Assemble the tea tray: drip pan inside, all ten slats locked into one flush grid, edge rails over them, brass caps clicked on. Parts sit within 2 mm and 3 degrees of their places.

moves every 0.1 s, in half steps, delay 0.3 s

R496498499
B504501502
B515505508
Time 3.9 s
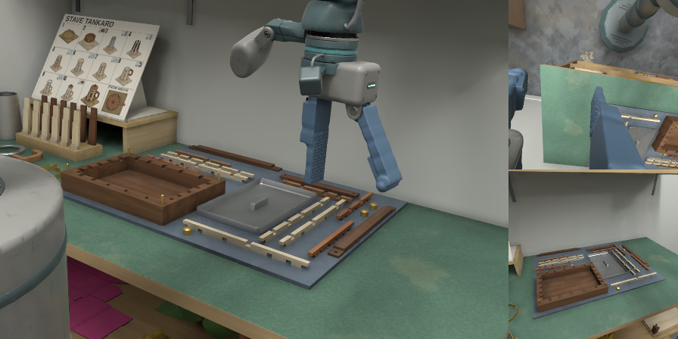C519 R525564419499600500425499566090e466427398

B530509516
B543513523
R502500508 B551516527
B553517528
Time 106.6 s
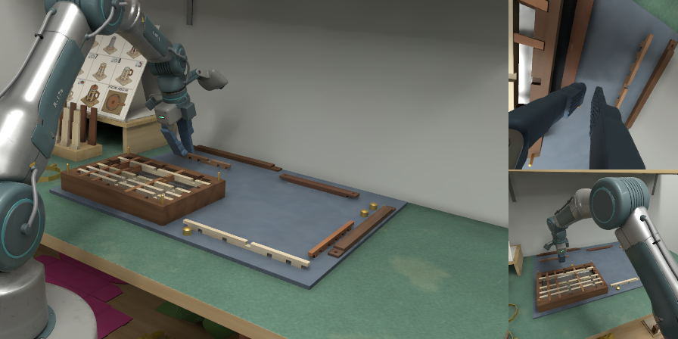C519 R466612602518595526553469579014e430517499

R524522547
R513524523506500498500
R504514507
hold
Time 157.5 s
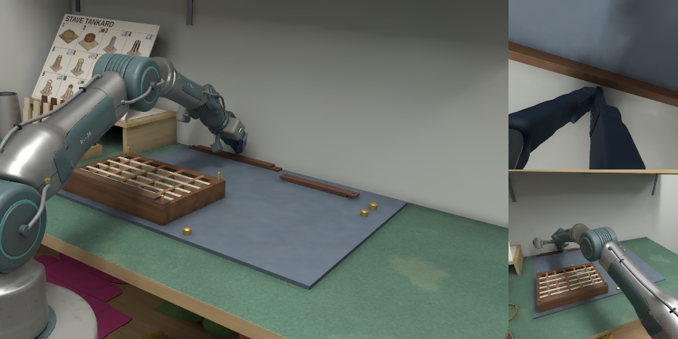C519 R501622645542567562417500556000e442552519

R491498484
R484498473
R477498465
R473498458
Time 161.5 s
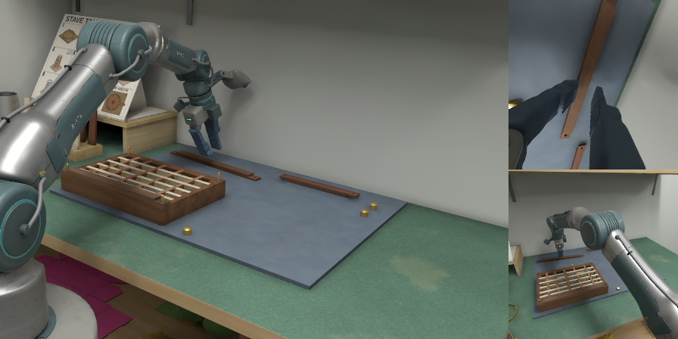C519 R482616622523593530556462574026e437537513

hold
R502504499
R505512503
R507518504
R507516504
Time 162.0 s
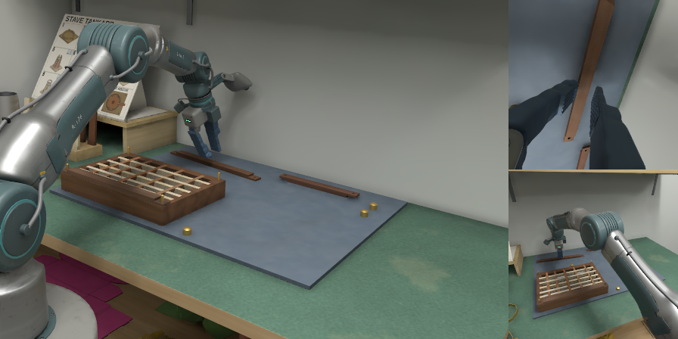C519 R482617621523593529558462572026e437538513

R504516501
R501518498
R499514496
R499510496
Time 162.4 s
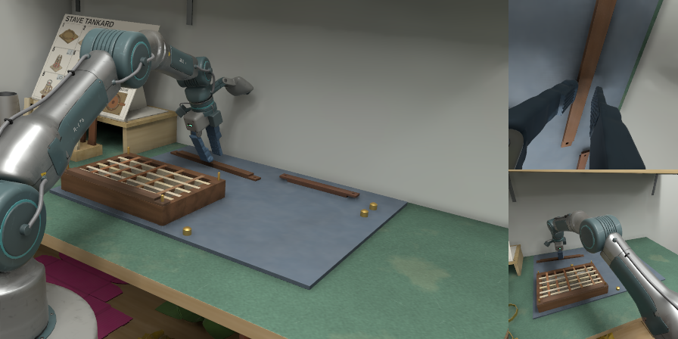C519 R483621623523593529558462572026e438541515

R499506498
R501504498
R501500496
hold
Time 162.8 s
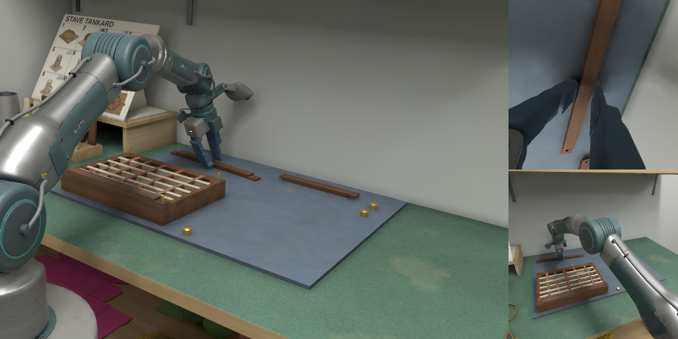C519 R483624623524593529558462572026e438542516

R499498496
hold
R499498498500500500474
hold
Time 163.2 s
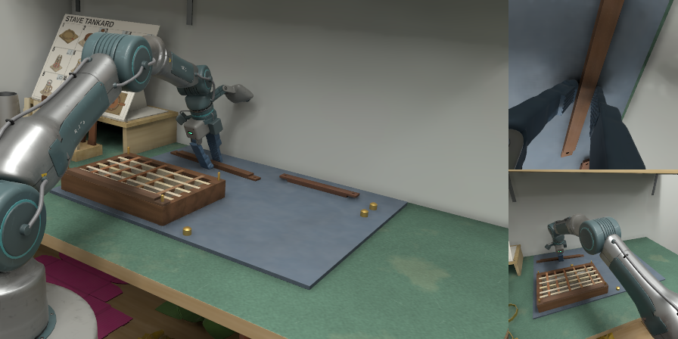C519 R483625623524593529558462572026e438542516

hold
hold
hold
hold
R499480496
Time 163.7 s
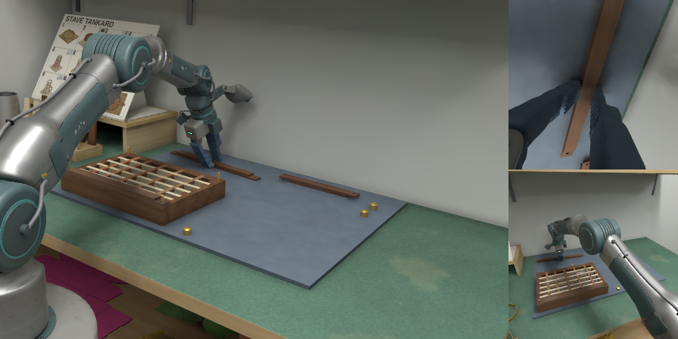C519 R483625623524593529558462572022e438542516

R497466490
R482454466500498500500
R463454438500496500500
R448454413500494500500
R440460399498494501500
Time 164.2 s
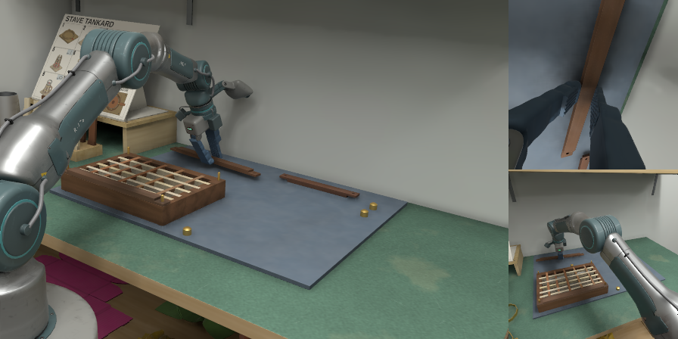C519 R482622622524593529558462572022e438541515

R438460393499494502500
R439456397499494502500
R443458404496494501500
R451466416496494501500
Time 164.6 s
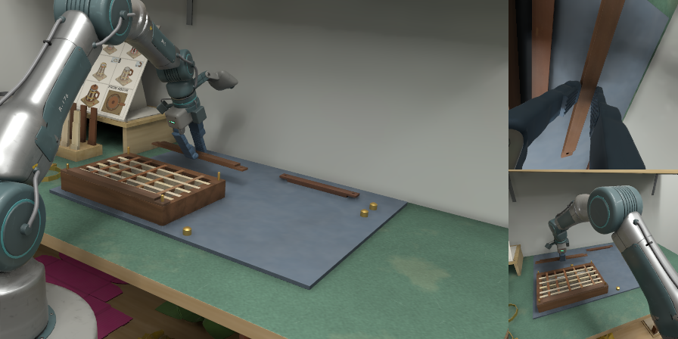C519 R471613604523592531555461574022e431519501

R467488443
R483506470
R495512489
hold
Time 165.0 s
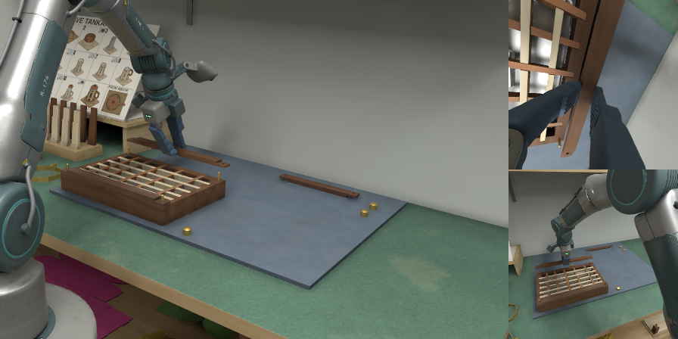C519 R460606585521592532551461577022e424503484

hold
hold
hold
hold
R500496500
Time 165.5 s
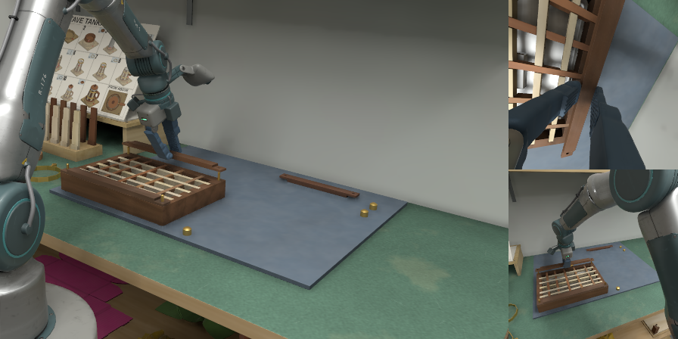C519 R459608583521593531552463577022e424502482

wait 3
R501498498
R499502498502500499500
R499506498
R499506498501498498500
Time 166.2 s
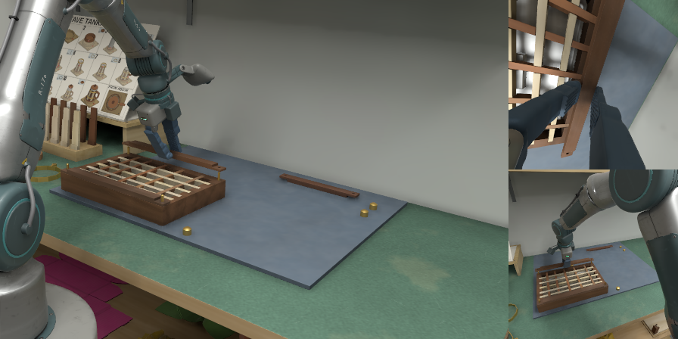C519 R459607583521593531552463577022e424502482

R501506498
R501508498
R500510500
R500510500
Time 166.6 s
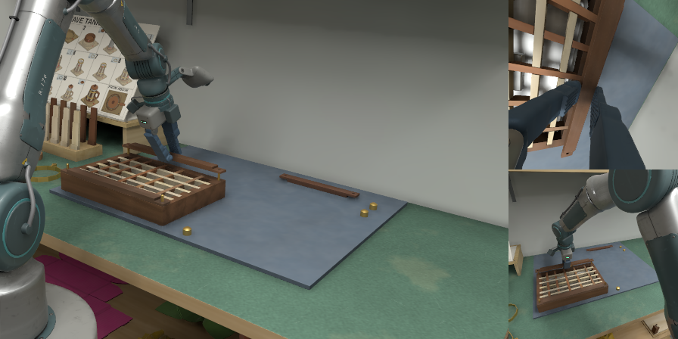C519 R459609584522592532551461577022e424502482

R499508498502502501500
R501508498
R501512498
R499498498500500500500
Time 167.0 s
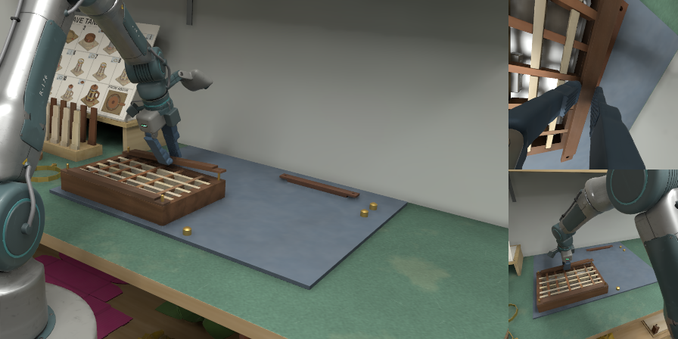C519 R458611584522592532550461578021e424503484

R501498498501502502500
hold
R501498498
R501498498500502500500
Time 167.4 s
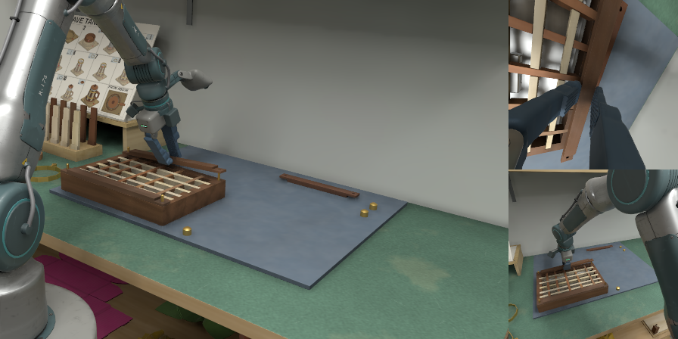C519 R458611584522592532550461577021e424503483

hold
hold
R501498496500504500500
hold
R501498496500504500500
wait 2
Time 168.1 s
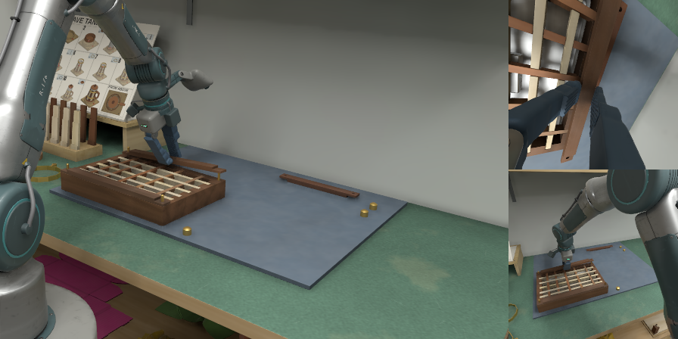C519 R458611584521592532550461577021e424503483

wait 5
R503498497500504500510
R503498497500504500505
hold
hold
hold
R499496498
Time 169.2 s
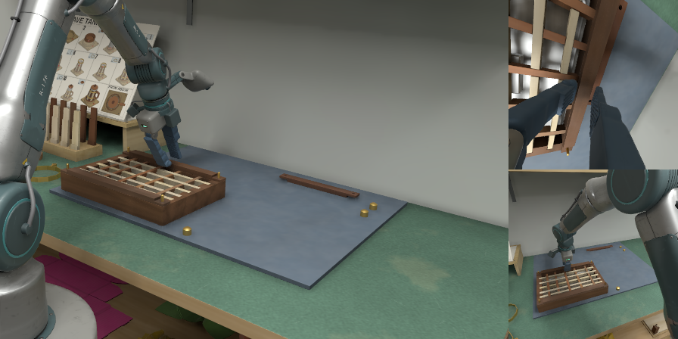C519 R459611583522592532552462577029e424503483

hold
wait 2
R501484498
R506470498502498499500
R527462500498488494500
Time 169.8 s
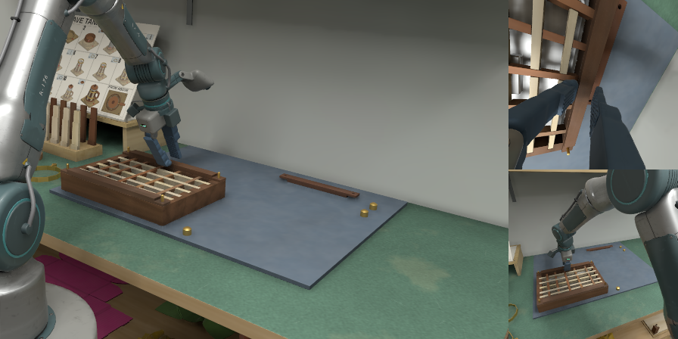C519 R459611583522592531552462576026e424503483

R554466501495476491500
R585478505494464485500
R603490504494456481500
R612496505494454479500
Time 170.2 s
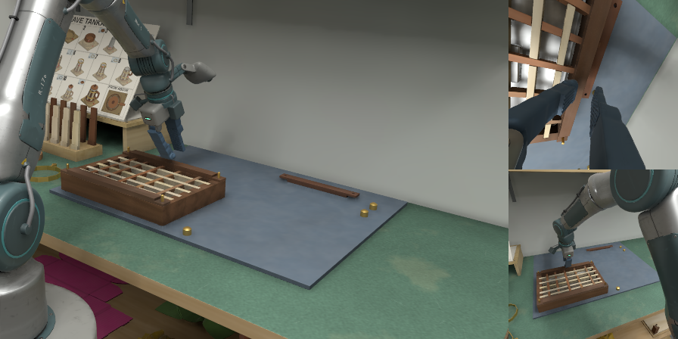C519 R462606584522592532547461579026e424502482

R612496505492454479474
R612496505492454479500
R610496506491452477500
R610496506493454477500
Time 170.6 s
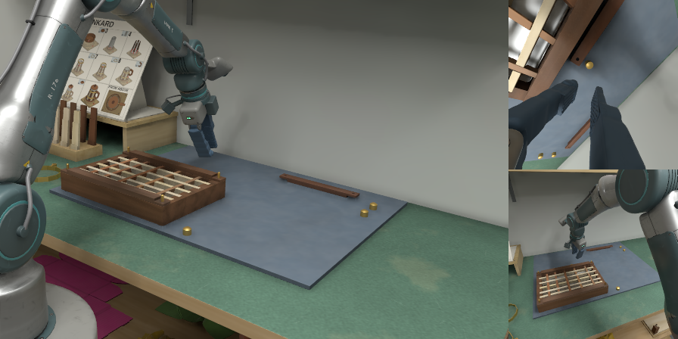C519 R484604586524591535514461591026e432504483

R610496506493454477500
R611498503491454476500
R612498505491454476500
R610498506491454476500
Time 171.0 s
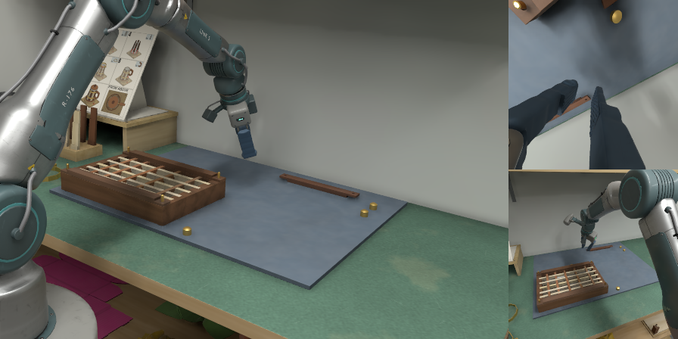C519 R507604587525589538477468592024e443510486

R608500506491456476500
R608506506491456476500
R604518506491458476500
R588534504492464479500
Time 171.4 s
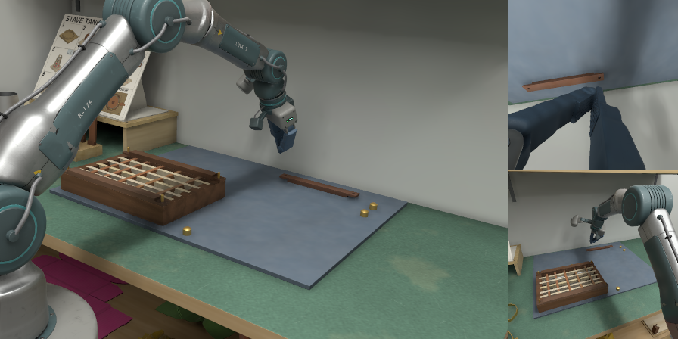C519 R531604589526588540443481580000e455520490

R568546503495472483500
R540548503497482488500
R519538501500492494500
R502520499
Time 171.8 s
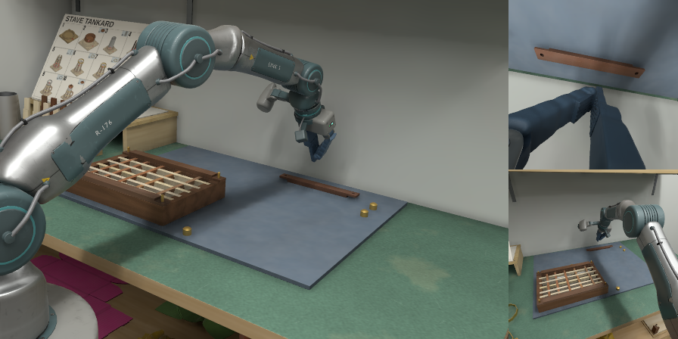C519 R551610590527586542420496560000e468534494

hold
hold
hold
hold
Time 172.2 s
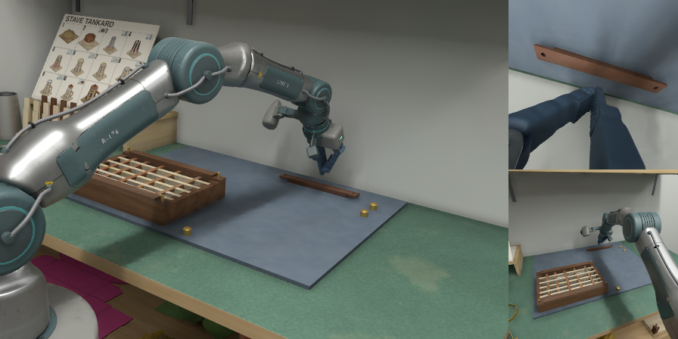C519 R555617590528585544417499555000e472541495

hold
R496498501
R494496502
hold
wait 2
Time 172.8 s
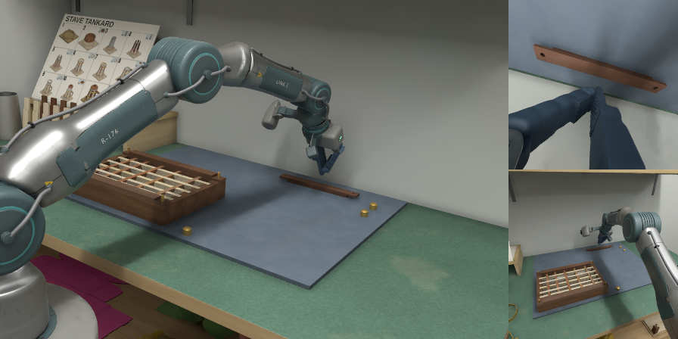C519 R555617591528585544417499556000e472541495

R500506500
R501512504
R504516505
R504514505
R501514502
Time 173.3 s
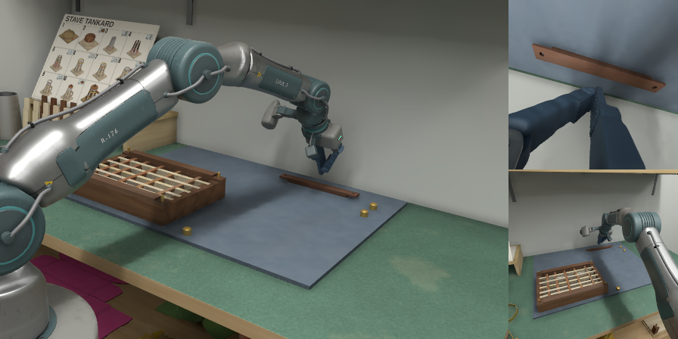C519 R555617591528585544417499556000e472541495

R498514499
R498512499
R498508499
R497504497
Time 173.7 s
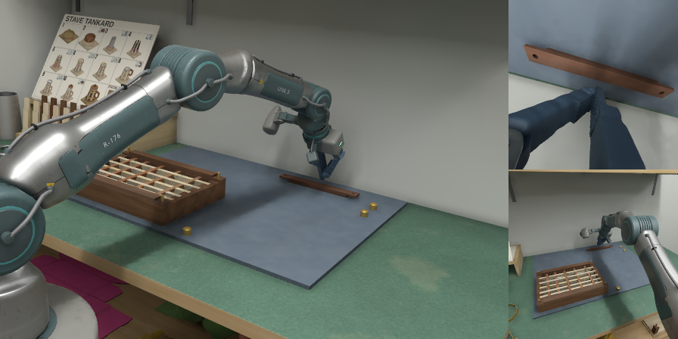C519 R556622592528585544417499556000e473544497

R494500493
R490496486
R486496479
R479496469
